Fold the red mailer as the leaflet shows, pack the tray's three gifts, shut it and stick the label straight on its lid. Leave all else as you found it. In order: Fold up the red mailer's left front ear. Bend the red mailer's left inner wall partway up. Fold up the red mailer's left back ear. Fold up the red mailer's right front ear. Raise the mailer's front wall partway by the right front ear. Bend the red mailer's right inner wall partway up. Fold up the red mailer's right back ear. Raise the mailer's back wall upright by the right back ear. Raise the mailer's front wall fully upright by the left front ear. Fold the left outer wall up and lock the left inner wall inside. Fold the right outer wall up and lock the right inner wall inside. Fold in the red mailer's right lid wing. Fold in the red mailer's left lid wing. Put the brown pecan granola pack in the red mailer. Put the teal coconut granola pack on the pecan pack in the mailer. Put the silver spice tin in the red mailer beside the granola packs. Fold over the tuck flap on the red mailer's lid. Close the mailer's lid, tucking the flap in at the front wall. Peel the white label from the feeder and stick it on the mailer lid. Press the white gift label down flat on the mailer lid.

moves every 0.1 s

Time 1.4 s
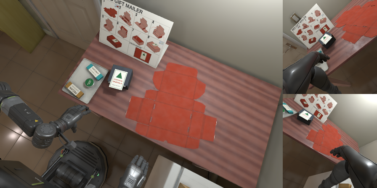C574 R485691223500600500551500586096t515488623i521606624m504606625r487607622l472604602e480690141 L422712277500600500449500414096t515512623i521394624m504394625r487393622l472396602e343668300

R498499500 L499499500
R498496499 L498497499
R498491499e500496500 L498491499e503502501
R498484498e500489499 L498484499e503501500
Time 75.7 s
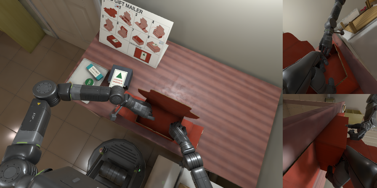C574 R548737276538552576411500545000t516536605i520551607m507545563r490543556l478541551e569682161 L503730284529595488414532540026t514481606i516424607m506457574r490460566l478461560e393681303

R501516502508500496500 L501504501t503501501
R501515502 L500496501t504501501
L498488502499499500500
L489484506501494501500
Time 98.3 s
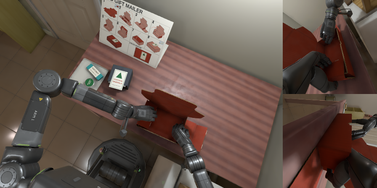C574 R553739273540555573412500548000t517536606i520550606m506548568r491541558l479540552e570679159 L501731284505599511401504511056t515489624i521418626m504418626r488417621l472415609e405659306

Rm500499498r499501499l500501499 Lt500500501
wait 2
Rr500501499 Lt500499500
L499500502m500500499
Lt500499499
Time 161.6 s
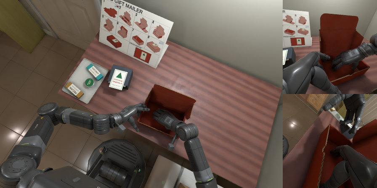C574 R527743279504599509421497561096t515487622i521605624m504607625r487607621l472604602e565694188 L497717279562574474457505410096t515512623i523395624m506394625r489452600l476441605e384711285

Ll505536454
Ll501509466
Ll500500487
Lr500500498
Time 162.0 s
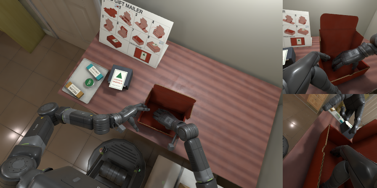C574 R527743279504599510421497561096t515487622i521605624m504607625r487607621l472604602e565694188 L497717279562574474457505410096t515512623i524394624m506394625r490461570l479462563e384711285

Lr500499496l500499497
R499504499 L493498503501501502500
R499489498 L480495505504504505500
R499470499t502505501m500495501 L467491509507506507500t500495501i500505501m500506500
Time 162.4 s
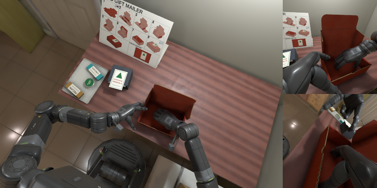C574 R527740279503600508421498561096t517491623i521605624m504604627r487607621l472604602e565693188 L492716281557578475453506412096t515512623i524395624m506394625r490460567l478461560e381709287

R499451499t499499501m500500499e509479502 L456491514509508510500t500489501i500510501m500511500
R499447490t498497501m500503499 L451492519511510512500t500488501i500513500m500512500
R502456476t498497500 L453494524511510512500t500488500i500511500m500512500
R509469463 L454496527510509511500t500488500i500511500m500512500
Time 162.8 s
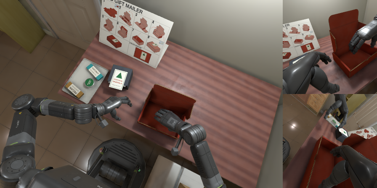C574 R527721272504600508421498561096t515488623i521605624m504606626r487607621l472604602e569685185 L472714291541589482441511420071t515496624i524410625m506410625r490460566l478461560e363696291

R516480455499501501500t500499500 L455497526508507511500t500489501i500505501m500506500r500500499l500500499e457464497
R526488456498504501500 L454498525507504510500t500498500i500501500m500501500l501500500e459466492
R539492465497508502500 L452499524505501509500t500497500i500502500m500502500e460468486
R547494473496511502500 L452500523504500508500t501482497i499510499m500510498r500499498l500500498
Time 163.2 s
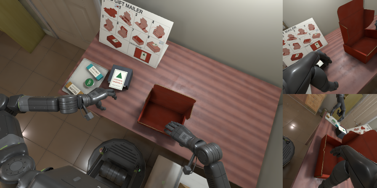C574 R540716256502600505426498567096t515488623i521605624m504606626r487607621l472604602e572675166 L452714301527596489436509424058t515489625i524416626m506415625r490460566l479461559e346681288

R551496477496512502500 L452500524503500508500t500501500i500501500m500502500r500500501l500500501
R549495483496513502500 L452500524503500509500t500505500i500498500r500500501l500500501
R543491490496514502500 L452500523503500509500
R534487499496516501500 L451500524503500509500
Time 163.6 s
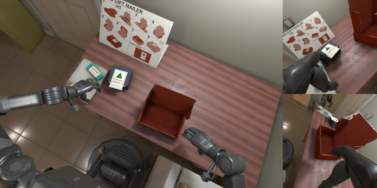C574 R559713249499600500441500581096t515488623i521605624m504606626r487607621l472604602e571668155 L431714312515599493434505425058t515489624i524416626m506416625r490460566l479461560e332670279

R524484507496518500500 L451501524503499508500
R516482513496519499500 L452502524504499508500t500501500
R513480516496519499500 L452505523504500509500
R511480517496519499500 L455513522503500508500
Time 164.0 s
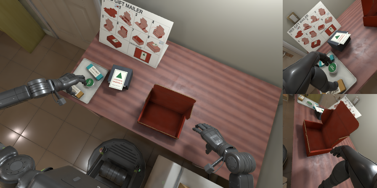C574 R566707253499600495462504592096t515488623i521605624m504606626r487607621l472604602e572668158 L413715321505600498435502424059t515490624i524416626m506416625r490460566l479461560e324661270

R508479518496519499500 L459525520502500505500
R506479519496519500500 L466532515
R505478519496519500500 L475532511
R505479518496519499500e502498525 L485524506
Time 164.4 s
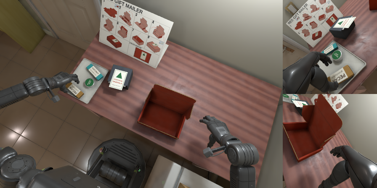C574 R569697261497599489492511599096t515488623i521605624m504606626r487607621l472604602e573669168 L398728328501600500434500425059t515490624i524416626m506416625r490460566l479461560e321657265

R505478519496520499500e502495527 L494512502
R505478518496519500500 L499502500
R505479518496519500500
R504483513497514499500
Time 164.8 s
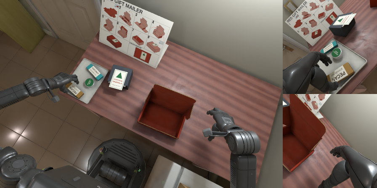C574 R571689268494599485517516597096t515488623i521605624m504606626r487607621l472604602e574667180 L397730328500600500434500424059t515490624i524416626m506416625r490460566l479461560e321657265

R501492506499507499500
R500498501
hold
hold
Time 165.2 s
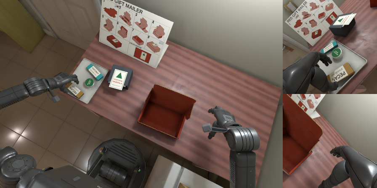C574 R571687270493599484523517596096t515488623i521605624m504606626r487607621l472604602e574666183 L397730328500600500434500424059t515490624i524416626m506416625r490460566l479461560e321657265

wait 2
R501500498 L500499499
L500499498
hold
R500499499
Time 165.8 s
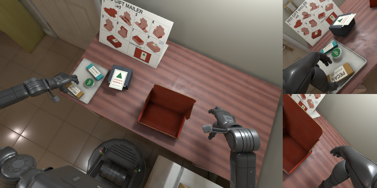C574 R572687269493599484523517596096t515488623i521605624m504606626r487607621l472604602e574666182 L397730328500600500434500424059t515490624i524416626m506416625r490460566l479461560e321657265

hold
hold
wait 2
L500505499500499501500t500498500i500501500m500502500
L500511499t500495500i500505500m500505500
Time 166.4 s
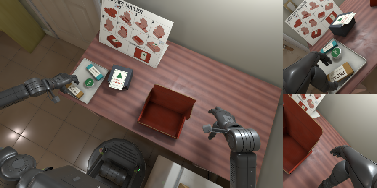C574 R572687269493599484523517596096t515488623i521605624m504606626r487607621l472604602e574666182 L397731328500600500435500424058t515490624i524416626m506417625r490460566l479461560e321657265

L500515499
L500516499t500496500i500505500m500504500
L500515499t500497500i500501500r500500499l500500499
L500513500t500496500i500502500m500502500r500500497l500500498
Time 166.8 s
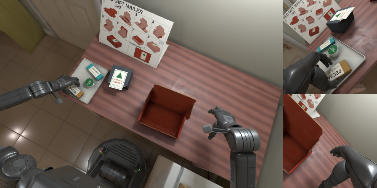C574 R572687269493599484523517596096t515488623i521605624m504606626r487607621l472604602e574666182 L397737328500600500435500424048t515485624i524422626m506422625r490460566l479461560e322660267

L500510500t499500500m500501500r499500500l501500500
L500508499t499500500i500501500r500500501l500500501
Lt500501500
hold
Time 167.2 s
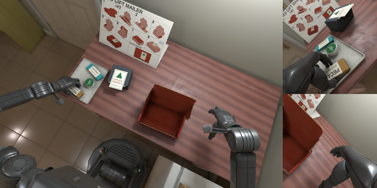C574 R572687269493599484523517596096t515488623i521605624m504606626r487607621l472604602e574666182 L397741328500600500435500424045t514482624i524423626m506423625r490460566l478461560e323661267

L499500500
Lt501496500i500505500m500505500
hold
Lt500496500i500506500m500505500
Lt500499500i500501500m500501500
Lt500496499i500502499m500501499r500500499l500500499
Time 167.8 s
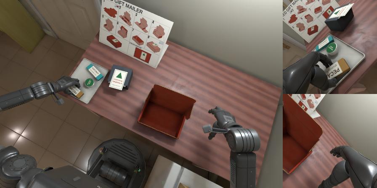C574 R572687269493599484523517596096t515488623i521605624m504606626r487607621l472604602e574666182 L397741328500600500435500424039t515481625i524427626m506427625r490460566l478461560e323661267

Lr500500497l501500497
Lt500495499i500503499m500503499
Li500503500m500503500r500500497l501500497
hold
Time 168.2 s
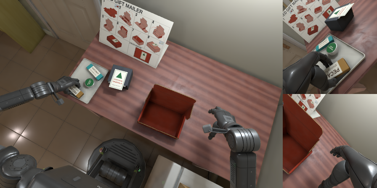C574 R572687269493599484523517596096t515488623i521605624m504606626r487607621l472604602e574666182 L396741328500600500435500424038t515480624i524427625m506427625r490460563l479461557e323661267

hold
Lr499499499l500499499
hold
L500497499
L501486498
L503471497
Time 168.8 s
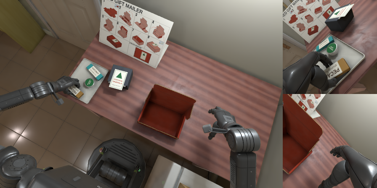C574 R572687269493599484523517596096t515488623i521605624m504606626r487607621l472604602e574666182 L397739328500600500435500424038t515480624i524428626m506427625r490459561l479460555e322660267

L509458494
L517452492
L527454489
L535460486500499500500
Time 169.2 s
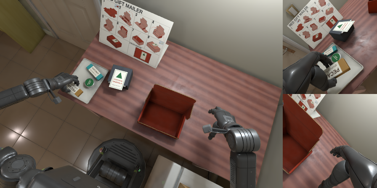C574 R572687269493599484523517596096t515488623i521605624m504606626r487607621l472604602e574666182 L401723325500600500435500424038t515480624i524428626m506427625r490459561l479460555e322658266

L544475483500498500500
L550488482500496500500e524526533
L553496481500496499500e533531537
L552498482500496500500t501495500e539532538
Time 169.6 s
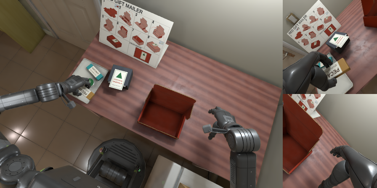C574 R572687269494599484523517596096t515488623i521605624m504606626r487607621l472604602e574666182 L423714317500600501439500421038t515480624i524428626m506427625r490459561l479460555e331668278

L552500479499496500500
L552499477500496500500
L550499475500496500500
L549500474500496500500
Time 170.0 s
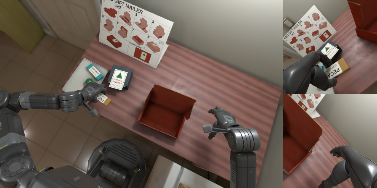C574 R572687270493599484523517596096t515488623i521605624m504606626r487607621l472604602e574666182 L444714308500600500444500417038t515480625i524428626m506427625r490459561l479460555e352681292

L548500472500496500500
L547501470500496500500e565517517
L547500470500496500500e566513512
L547500470501496500500e568511507
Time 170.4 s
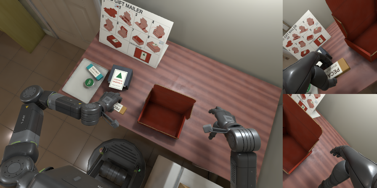C574 R572687269493599484523517596096t515488623i521605624m504606626r487607621l472604602e574666182 L462715297500600500448500414038t515480625i524428626m506427625r490459561l479460555e380689300

L548501471500496500500e567509501
L549501473500496499500e564501498
L550501475500497499500e561485500
L549502478500497500500e558472500
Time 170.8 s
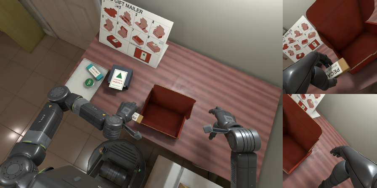C574 R572687269493599484523517596096t515488623i521605624m504606626r487607621l472604602e574666182 L483716286500600500453500412038t515480625i524428626m506427625r490459561l479460555e407688299

L549502479500496500500e556467497
L549502481500496499500e554471490
L549503489500496499500e548484484
L546505500500497499500e539490483
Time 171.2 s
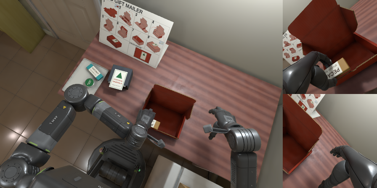C574 R572687269493599484523517596096t515488623i521605624m504606626r487607621l472604602e574666182 L507718277499600500459500409038t515480625i524428626m506427625r490459561l479460555e429677296

L534512519500498499500e521494490
L519520534e503501498
L506534529e495513499
L499546515e495522496
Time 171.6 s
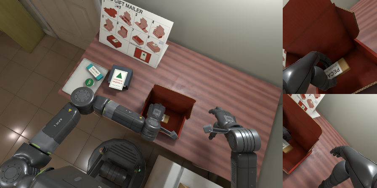C574 R572687270493599484523517596096t515488623i521605624m504606626r487607621l472604602e574666182 L518726287500600500461500408038t515480625i524427626m506427625r490459561l479460555e434677293

L497544503
L498533500t501496499m500502499
L499518499t500499500i500501500m500501500
Lt500501500i500499500m500499500
